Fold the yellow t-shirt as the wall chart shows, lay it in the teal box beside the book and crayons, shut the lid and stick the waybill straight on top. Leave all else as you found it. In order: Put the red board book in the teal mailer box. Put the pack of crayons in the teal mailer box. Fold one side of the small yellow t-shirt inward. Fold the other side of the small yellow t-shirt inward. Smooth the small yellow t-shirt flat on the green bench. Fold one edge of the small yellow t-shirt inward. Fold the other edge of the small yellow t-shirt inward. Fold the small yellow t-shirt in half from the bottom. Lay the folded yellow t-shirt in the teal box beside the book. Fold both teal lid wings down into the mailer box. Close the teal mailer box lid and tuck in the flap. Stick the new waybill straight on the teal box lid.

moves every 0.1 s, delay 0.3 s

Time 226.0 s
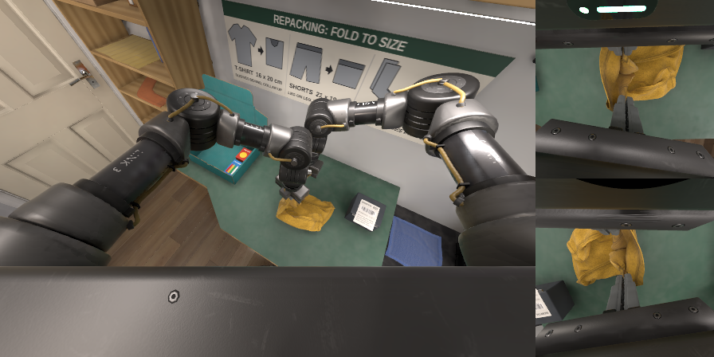C557 R536655344496600494416500554002e588558328 L525654326508599513568504427002e464564328 E500557

R493500501500498500500 L495500501500498500500 B500500486
R490500502500498500500 L492499501500497500500 B500500484
R488499503500497500500 L489499501500497500500 B500500482
R486499503500497500500 L487500502500497500500 B500500480
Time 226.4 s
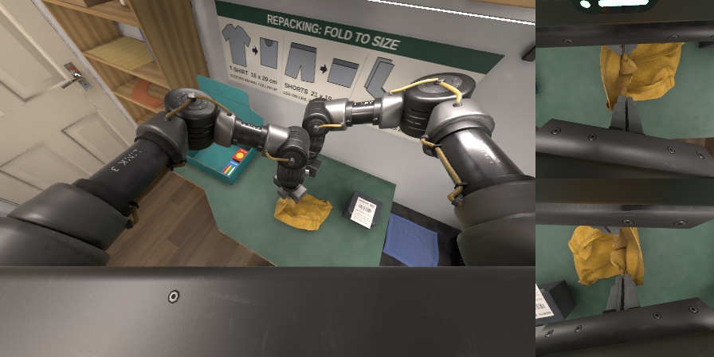C557 R534655344497600494415500552002e587558328 L523655327508599513569504428002e462564328 E500557

R484500503500496500500 L486500502500497500500 B500500479
R482500503500496500500 L485500502500497500500 B500500477
R481500503500496501500 L484500502500496500500 B500500477
R479500503500496500500 L483500502500495500500 B500500476
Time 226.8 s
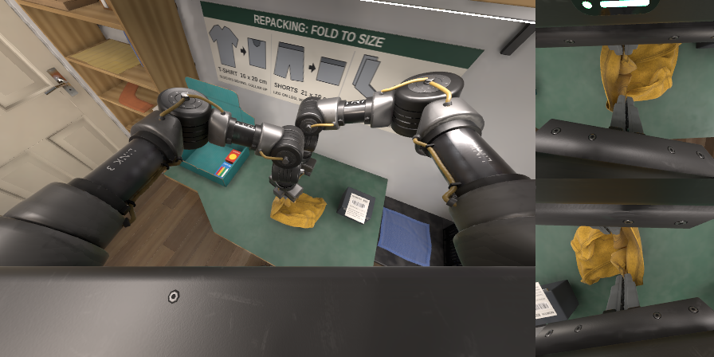C557 R530654346497600494413500549002e582558329 L519654327508599513572504431002e459564329 E500557

R478500503500495500500 L481500502500495500500 B500500476
R477500503500495500500 L481500501500495500500 B500500476
R478499503500495500500 L480500501500495501500 B500500476
R477500502501495500500 L480500500500495501500 B500500475
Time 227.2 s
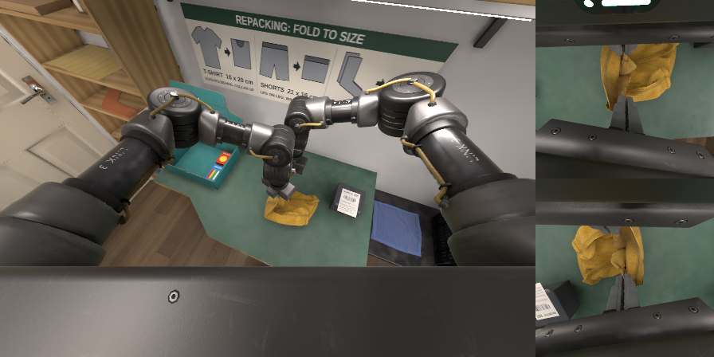C557 R522655347497600493410500544002e574558330 L513654328507599514576504435002e453565330 E500557

R477500502501495500500 L480500501500495500500e484496502 B500500476
R477500501500495500500 L481500500500495500500e483497502 B500500476
R477499501500495500500 L481500500500495500500 B500500478
R478500500500495500500 L481500499500495500500 B500500479
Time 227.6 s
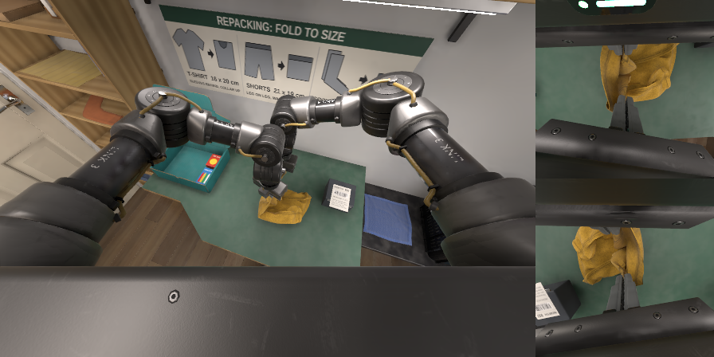C557 R513655348497600494407500538002e565558331 L506654329506599514580504440002e447565330 E500557

R479500500500495500500 L481499499500495500500 B500500481
R479500500500495500500 L483499499500496500500 B500500482
R481499500500496500500 L484500499500496500500 B500500484
R482499499501496500500 L485500499500496500500 B500500487
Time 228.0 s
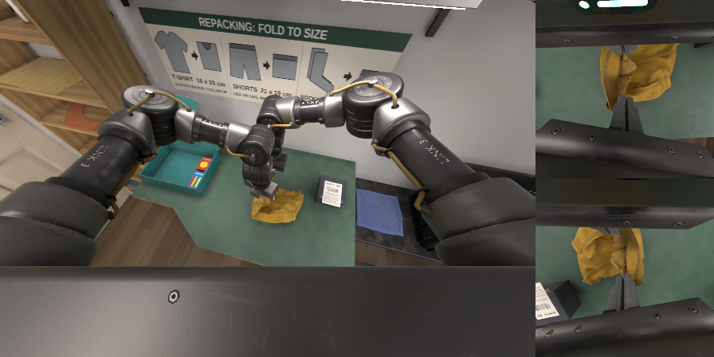C557 R504655349498600493405500531002e555559329 L497654329505599515584504446002e439565332 E500557

R484500499500497500500 L486500498500497500500 B500500489
R485500499500497500500 L488500498500497500500 B500500491
R489500499500497500500 L490500499 B500500493
R491500499 L493500499500498500500 B500500496
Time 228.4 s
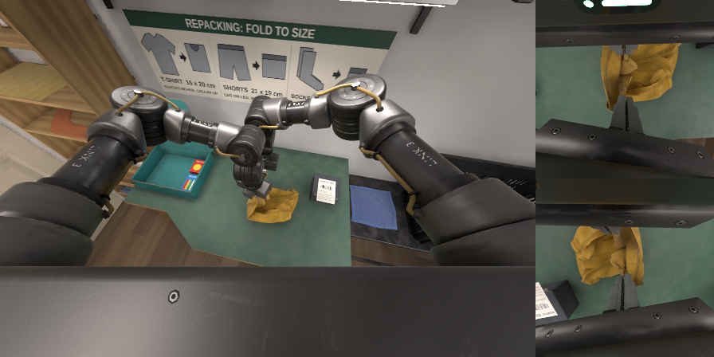C557 R498654349498600494403500526002e548559328 L492654329504599515587504450002e435565331 E500557

R493500500 L494500499
R494500500500499500500 L495500499500498501500
R496500499 L496500499
R497500499500499500500 L497499499
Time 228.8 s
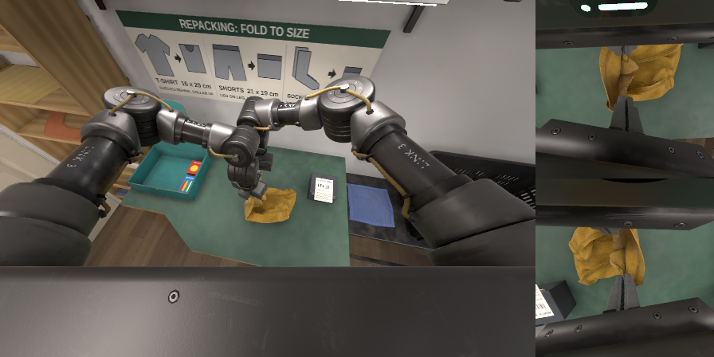C557 R493655348499600493403500523002e543559327 L489654328504599515588504453002e432565332 E500557

L499499500
hold
L501500500
hold
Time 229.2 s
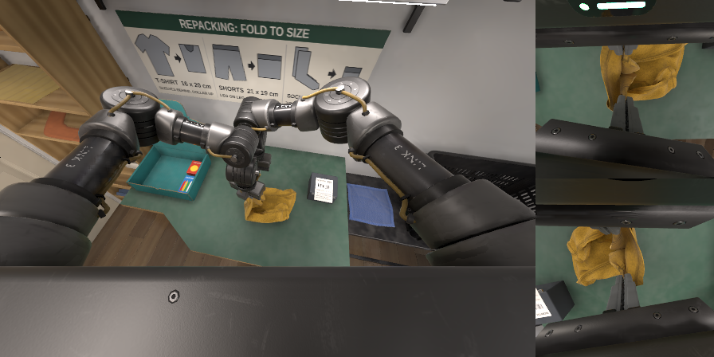C557 R492655348499600493402500522002e541559326 L487654328503599515589504454002e431565332 E500557

R500499500
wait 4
R510502499500500501500 L511502498500500501500e517494502
R521504497500500503500 L521504497500500503500e534489503
R528505496500500504500 L528505496500500504500e545487502
R529506496500500505500 L529506496500500504500e542489500
R526507496499499504500 L526507496500500503500e537494498
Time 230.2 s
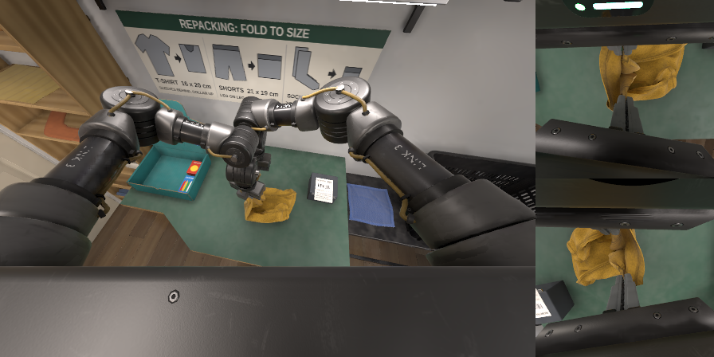C557 R493655348498600493402500522002e543559327 L488655328503599515589504454002e433564332 E500557

R523508496499499504500 L522508496500500503500
R519508497499500503500 L519508497500499503500
R519510497499500503500 L519509497500498503500
R520512497499500503500 L520511497500498503500
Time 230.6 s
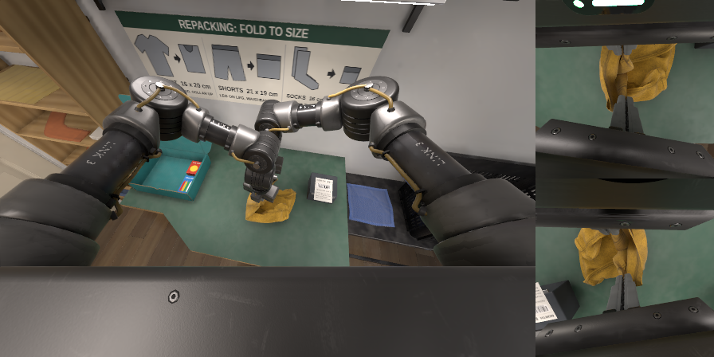C557 R502657347493600493402495521002e556560329 L498657326498599515589509454002e448560332 E500557

R520513497500500504500 L520513497501497503500
R518513497500500504500 L518514497501497503500
R516514497499500503500 L516514497501496502500
R515514498499500502500 L515513498500496501500
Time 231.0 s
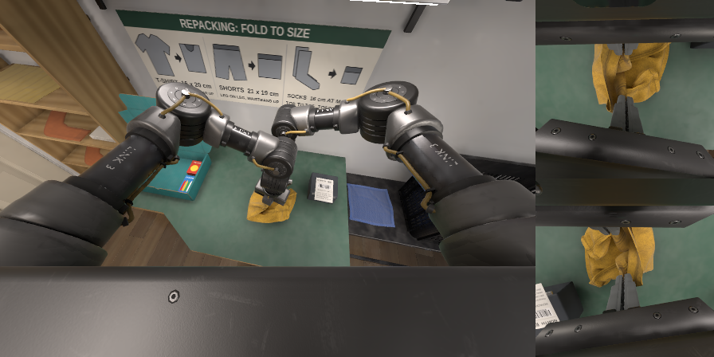C557 R511661345489599492403491521002e568563329 L506660325494599515589512456002e460563329 E500557

R514513498 L514513498500496501500
R513513498499500501500 L513513498500497500500
R513513498 L512513498500497500500
R512513498 L512513498
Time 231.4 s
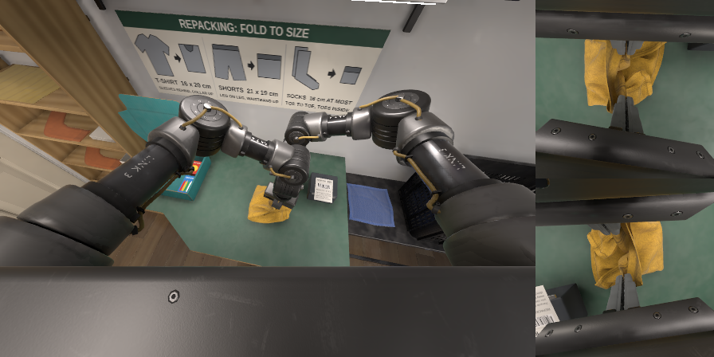C557 R518667344485598491403487521002e577568328 L513666324490598515591515461002e470569325 E500557

R511513498 L511513498500498500500
R510513498 L510513498500498500500
R510513499499500500500 L509513499500498500500
R510513499 L510513499500498499500e506515492
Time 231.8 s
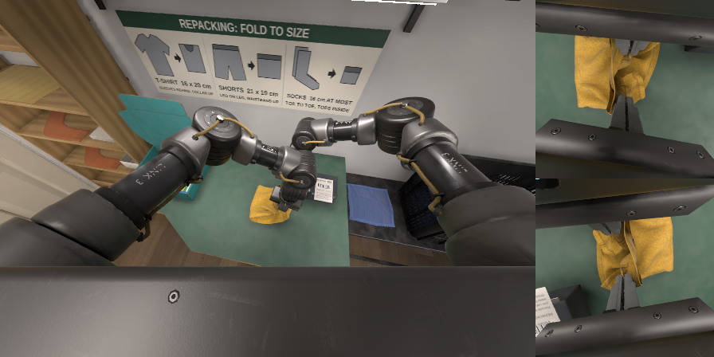C557 R522671344484598491403486521002e580570327 L517671323489598514592515464002e474572322 E500557

R509513499499501500500 L509513499500498499500e505516492
R508513498 L507513499500498500500e504518491
R506513499 L506512499500498500500
R505509499 L504508499
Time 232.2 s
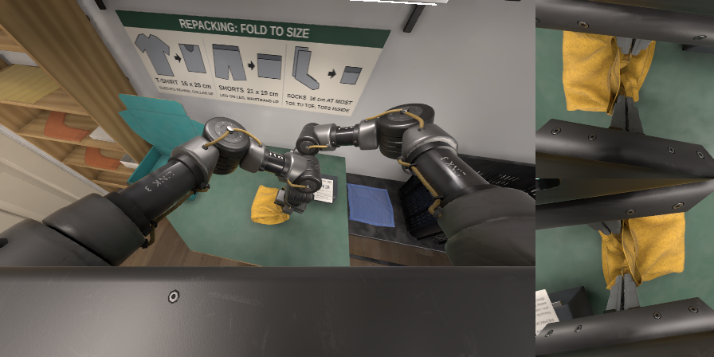C557 R526676343484598490403486522002e582574326 L521676323489598514593515467002e478577319 E500557

hold
hold
L499500500
hold
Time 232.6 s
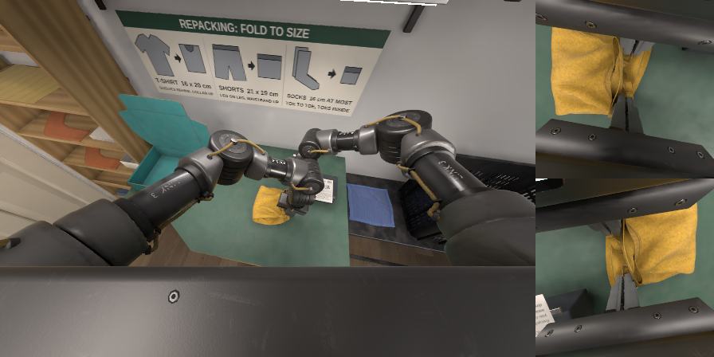C557 R529681342484598489403486522002e583577325 L524681322489598513594515469002e480582316 E500557

hold
hold
hold
hold
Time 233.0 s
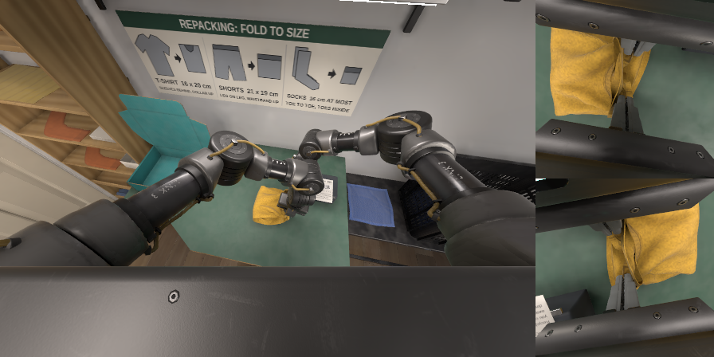C557 R529681342484598489403486522002e583577325 L524681322489598513594515469002e479583316 E500557

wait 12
R505499499500500499500 L506499499500499498500
R510499499500500497500 L511499498500499497500e500505498
R513498498500500496500 L514499497500499496500e500507497
R512498498500499496500 L513499497500499497500e500508496
R511498498500499497500 L511499498501499497500
R509499498 L510499498501500497500
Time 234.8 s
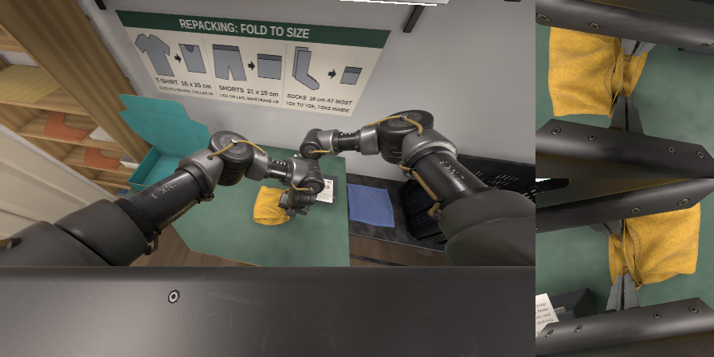C557 R530681342485598489403488522002e584576325 L526681322491599513594513470002e480583316 E500557

R508499498500500498500 L508498498
R507499499500500498506 L507498498500500499510
R505499499 L505499499499500499507
R504499500500500500509 L503499500500500500508
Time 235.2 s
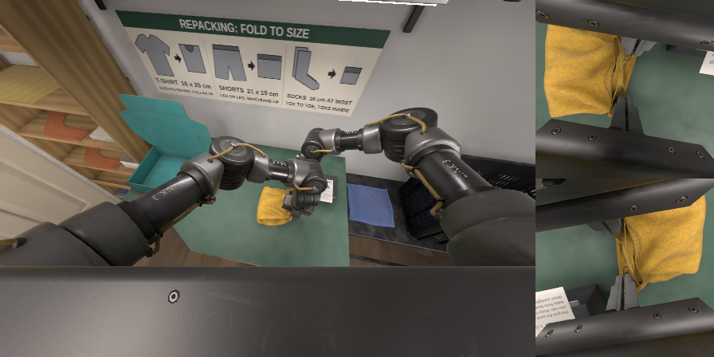C557 R535680341489599489403492521002e585575325 L530680321495599514595509470002e480585315 E500557

R502498500 L502499500500500500500
R502498500500500500503 L502498500500500500509
R502497499 L502498500
R502497499 L502497499
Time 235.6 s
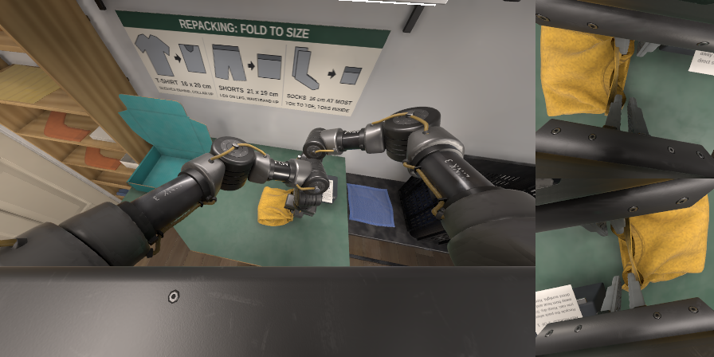C557 R537680341491599489403493521014e586574325 L532680321496599513595508470007e481585314 E500557

R501496500 L502496499500500499500
R501495500500500499505 L502495499500500499505
R501494500 L501494500500500499500
R501494499500500498500 L501493500500500499500
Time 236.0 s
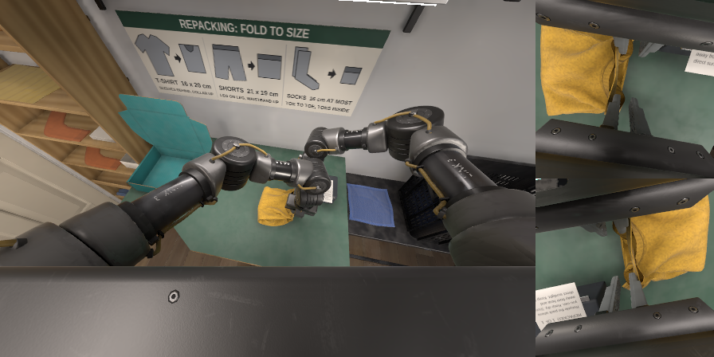C557 R538679341491599489403493521017e588574325 L533679321496599513595508470016e482585314 E500557

R501493499 L500492501500500498500
R500492500500500498500 L500492500
R500494500
R499497500499500499503 L501498499499500499503
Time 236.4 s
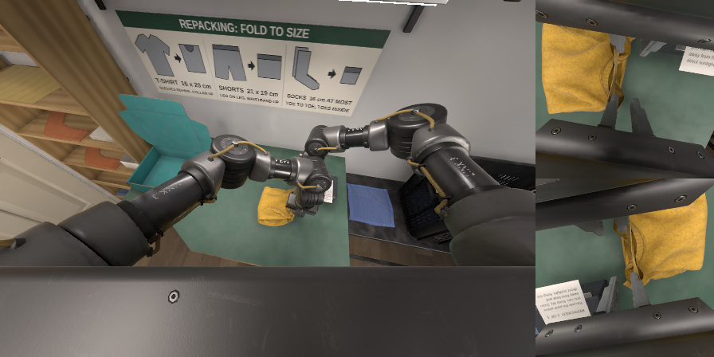C557 R538677341492599489403495522022e588572325 L534677320497599513595507470021e481584315 E500557

hold
R500500500
hold
hold
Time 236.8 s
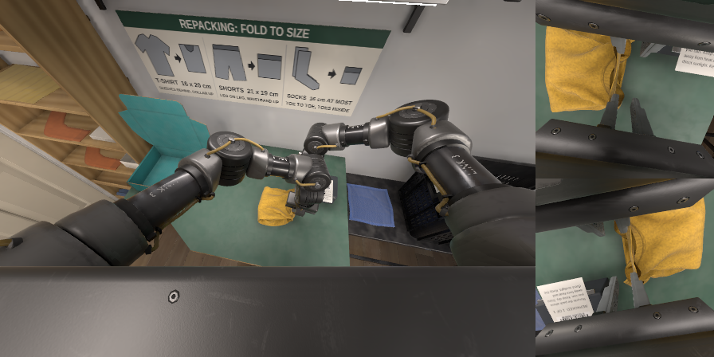C557 R538675341494599489402496522025e587571326 L534675321499599513595505470021e479583316 E500557

hold
R499492501500502500500 L496492499500501499500
R499484503500505499503 L493484498500502499503
R497479504500507499500e501484503 L489479498500503498500
R496479504500508498504 L488479497500504498504
R496480503500509498500 L486480498499506498500
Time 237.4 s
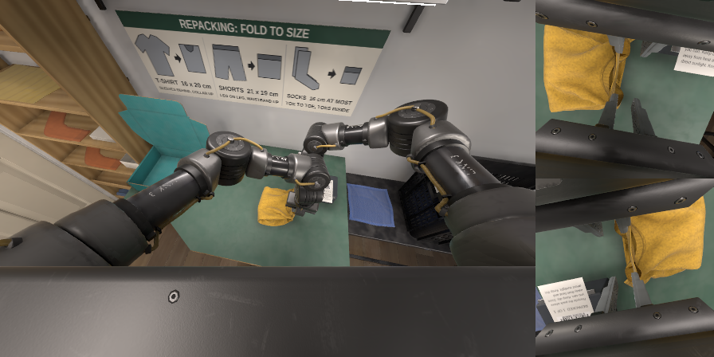C557 R538674341494599488403497522025e587570326 L534674320500599512595504470024e478582317 E500557

R496481502500510499500 L486481499499507499500e482485512
R496482502499510499500 L485482500499507499500e483485511
R495483502499510499500 L485483500500508499503e483482511
R494483501499511499500 L483484500500509499500e480482511
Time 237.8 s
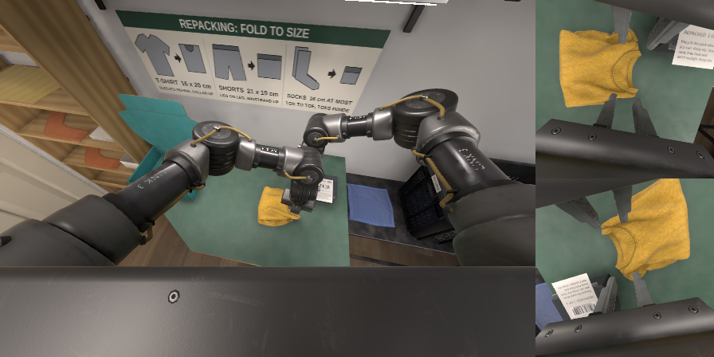C557 R537666342495599489405499532029e587565327 L529666319503599512594501465028e472578321 E500557

R493484501500513499504 L479484501500510499500e480478511
R491484500500514499500 L476484502499512500500e475479511
R490485500500515500500 L474484503499514500500e473480510
R489485499500515500500 L472485504499516500500e471474510
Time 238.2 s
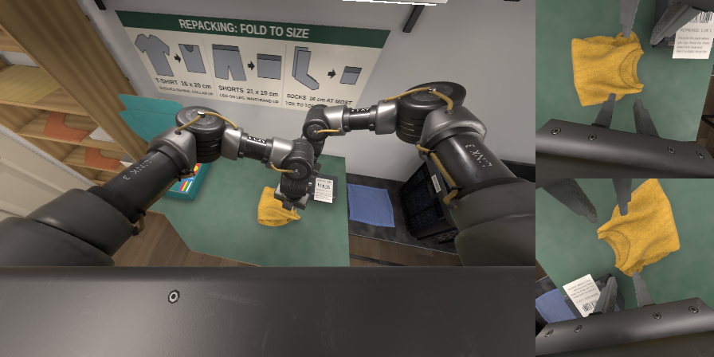C557 R535659343494599489412500547029e587561327 L522659320506599511588500453031e462570327 E500557

R490485500500516500500 L471486504500517500503e470473509
R490486499500517500500 L470487504500518501500e470477507
R491488498500517501503 L471488504500518501504e469483505
R492490497500517501500 L473489505500518500500
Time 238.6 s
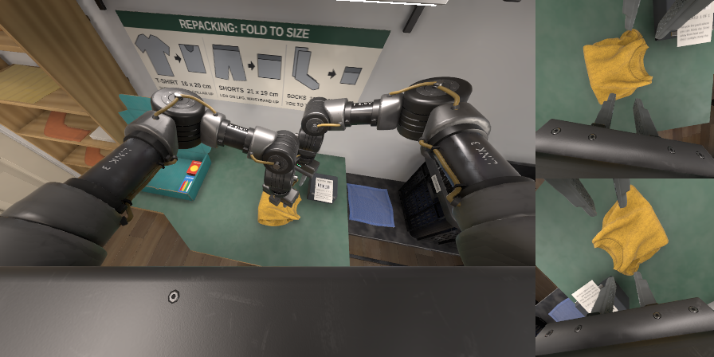C557 R531653343493599491423500564033e587559328 L512653321508599509578499437031e452560331 E500557

R493492497500516500500 L476492504500517500500
R494493497500516500500 L478493504500516500500
R495494496500515500503 L480494505500515500503
R496495495500515500500 L482495506500515500500
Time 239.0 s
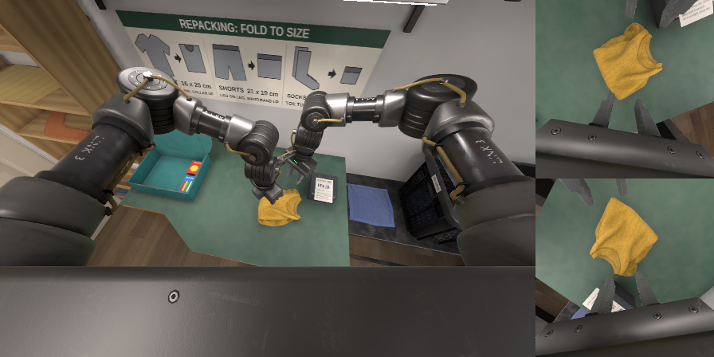C557 R528649343490599492437500578036e588558328 L503649323510599508563500422035e443556333 E500557

R497495494500515500500 L483496507500515501500
R497496494500515500500 L484496508500515501500
R497496493500516500503e502494500 L484495509500515500503
R497496492500515500500 L486496510500515500500
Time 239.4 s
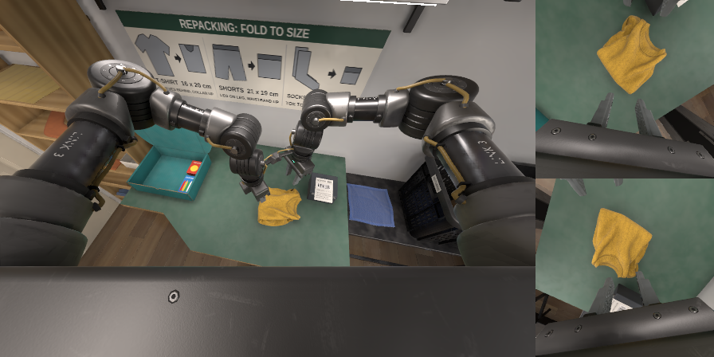C557 R526647341489599495454500589039e588558327 L495647325511599506546500411038e433553333 E500557

R497496492500515500500 L486497510500515500500
R496497491499515500500 L487497511500515500500
R497498491499515500503e500498500 L488497511500515500503
R497499491500515500500e500498500 L490498512500515500500
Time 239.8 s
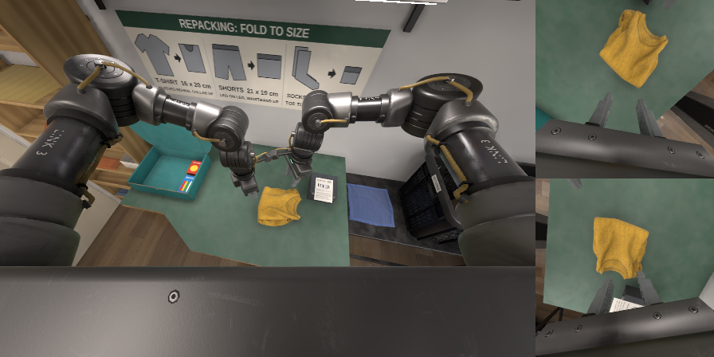C557 R525644338488599498476500597042e589557327 L489644329512599503524500403041e425550332 E500557

R498499491500514500500e500498500 L491499511500514500500
R498500493500510500500 L494500508500510500500
hold
hold
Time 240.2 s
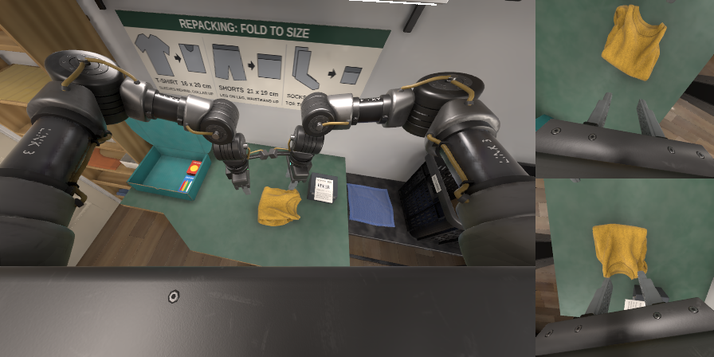C557 R523644335488599500496500600045e589557327 L484644333512599501504500400044e420549332 E500557

hold
hold
hold
R500502500e501502500 L500502499e501500500
R500509500e501509500 L500509500e501506501
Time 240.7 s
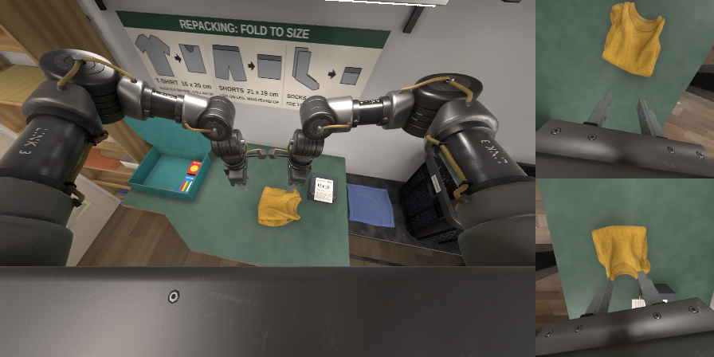C557 R523644334488599500502500600045e589557327 L483644335512599500498500400044e420548331 E500557

R501518499e501518500 L500518500e501516500
R500524500e500524500 L500524500e500524500
R500526500e500526500 L500527500e500527500
R500523500e500524500 L500523500e500524500
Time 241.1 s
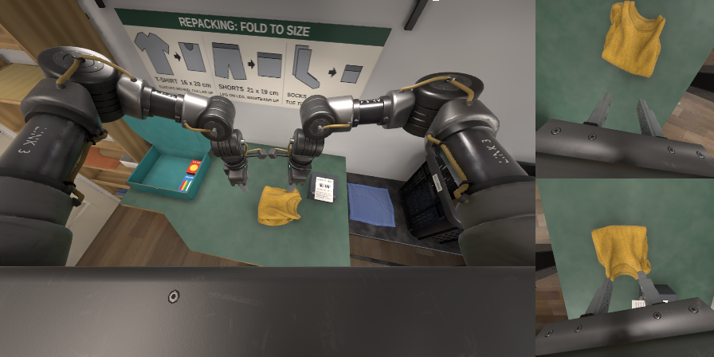C557 R523644334488599500502500600045e589556328 L483644335512599500498500400044e420547332 E500557

R500516500e501516500 L500515500e500516500
hold
hold
R500499499 L500500500
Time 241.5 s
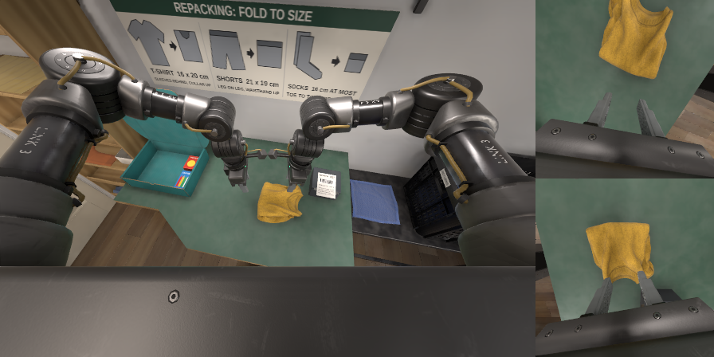C557 R523644334488599500502500600045e589557327 L483644335512599500498500400044e420547331 E500557

hold
hold
hold
B500500498
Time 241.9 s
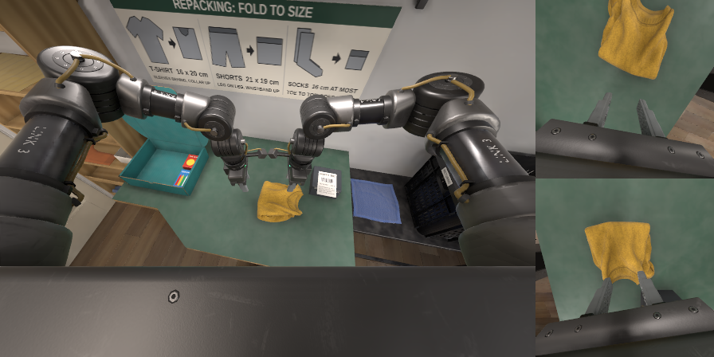C557 R523644334488599500502500600045e589557328 L483644335512599500498500400044e420547332 E500557

B500500493
B500500486
B500500479
B500500473
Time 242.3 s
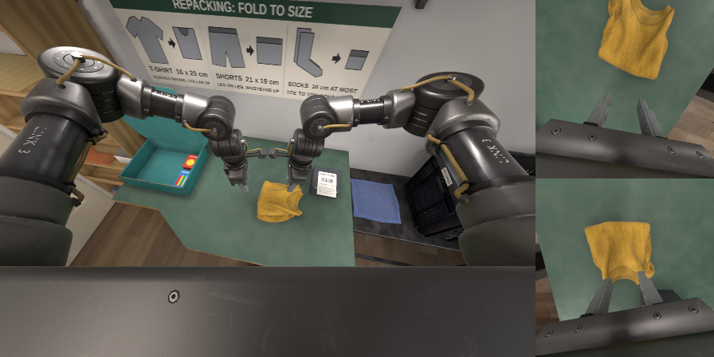C557 R523644334488599500502500600045e589557327 L483644335512599500498500400044e420548332 E500557

B500500468
R501500500 L501500500 B500500462
B500500456
B500500450
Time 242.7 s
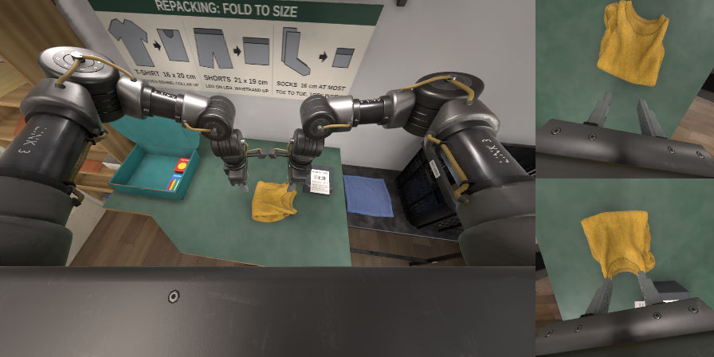C557 R523644334488599500502500600045e589557327 L483644335512599500498500400044e420548331 E500557

R501500499 B500500446
B500500441
R501500499 L501499499 B500500436
B500500431
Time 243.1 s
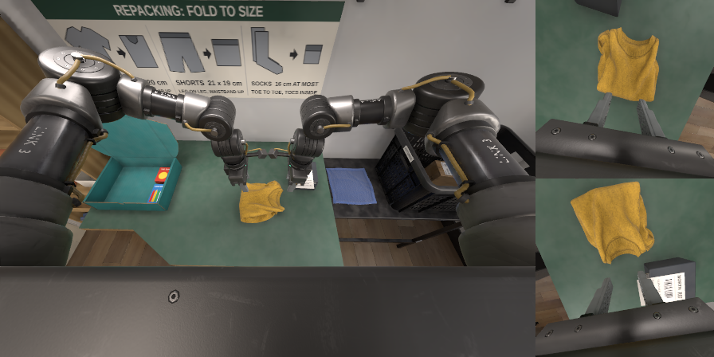C557 R523644334488599500502500600045e587557329 L483644335512599500498500400044e418548330 E500557

B500500428
L501500500 B500500425
B500500421
B500500418
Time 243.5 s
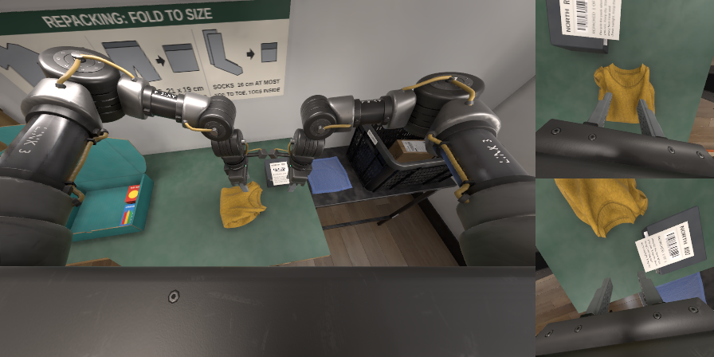C557 R524644334488599500502500600045e589557327 L484644335512599500498500400044e421548331 E500557

B500500415
B500500414
B500500412
B500500410
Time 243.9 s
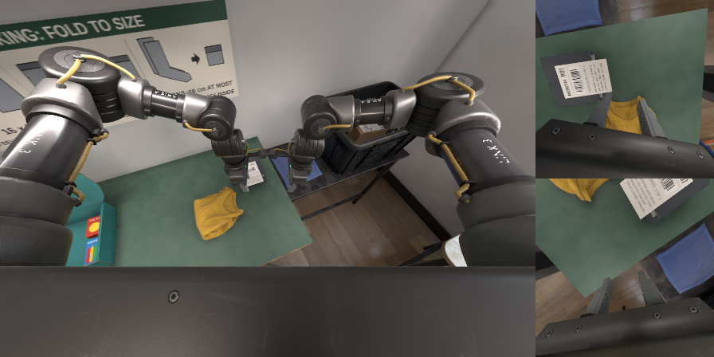C557 R524644334488599500502500600045e586557330 L484644335512599500498500400044e417548329 E500557

B500500410
B500500411
B500500410
B500500411
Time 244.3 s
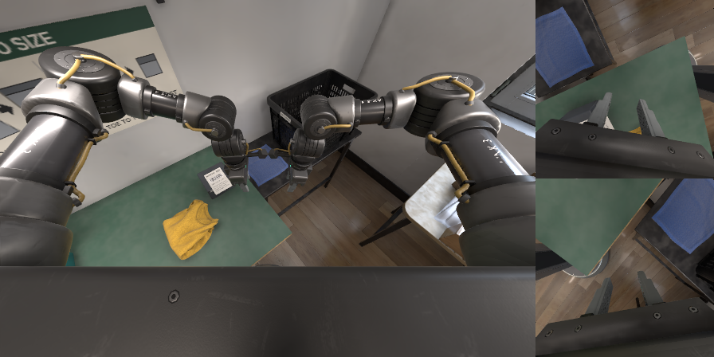C557 R524644334488599500502500600045e589557327 L484644335512599500498500400044e421548331 E500557

B500500412
B500500414
B500500416
B500500420
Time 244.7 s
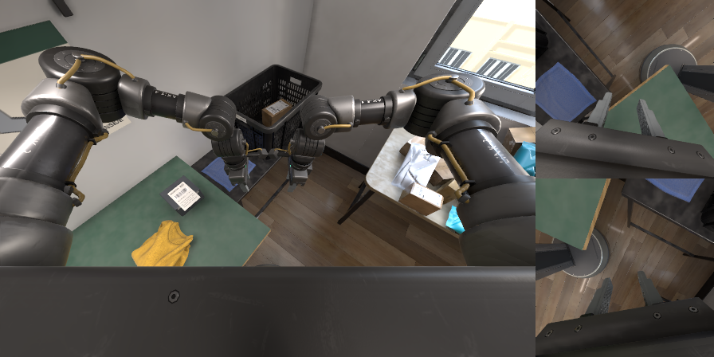C557 R524644334488599500502500600045e586557330 L484644335512599500498500400044e417548329 E500557

B500500423
B500500425
B500500429
B500500432
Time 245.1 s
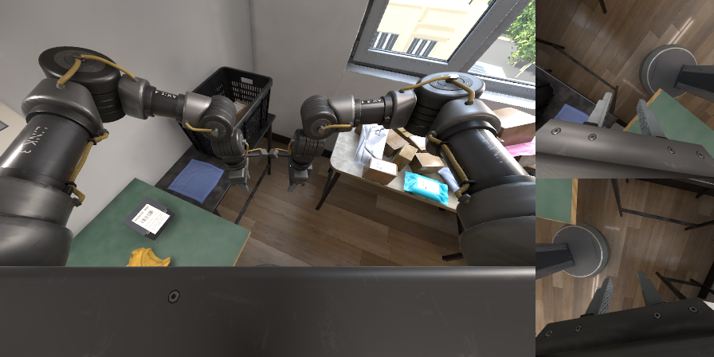C557 R524644334488599500502500600045e589557327 L484644335512599500498500400044e421548331 E500557

B500500437
B500500442
B500500447
B500500452
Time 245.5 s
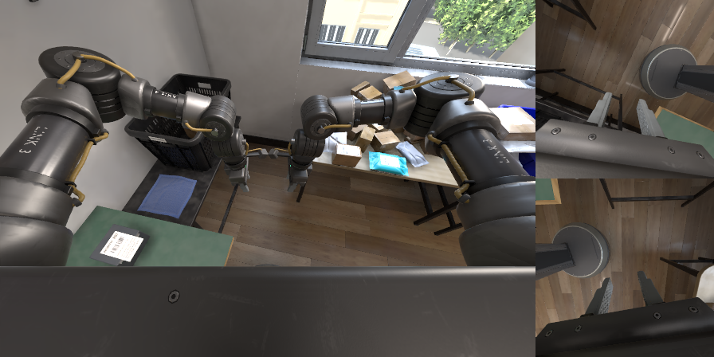C557 R523644334488599500502500600045e589557327 L484644335512599500498500400044e420548331 E500557

B500500458
L499500500 B500500464
R499500500 B500500470
B500500476
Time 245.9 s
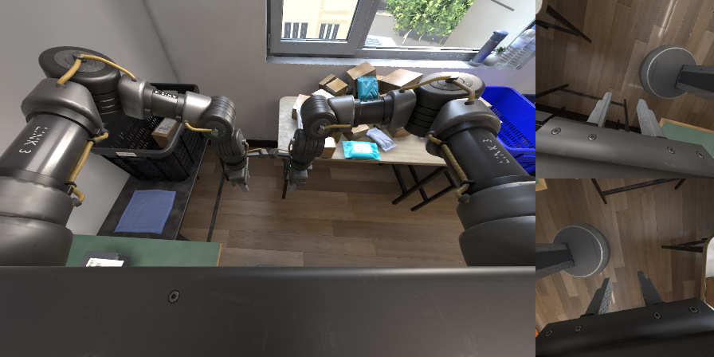C557 R523644334488599500502500600045e587557329 L484644335512599500498500400044e419548330 E500557

L499500499 B500500482
B500500488
R499500500
L499500500 B496500498
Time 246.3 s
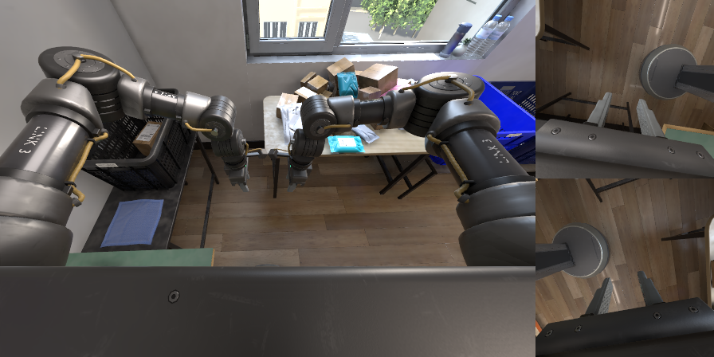C557 R523644334488599500502500600045e588557328 L483644335512599500498500400044e420548331 E500557

B489500500
L499499499 B479500500
R500498497 B470500501
B461500501
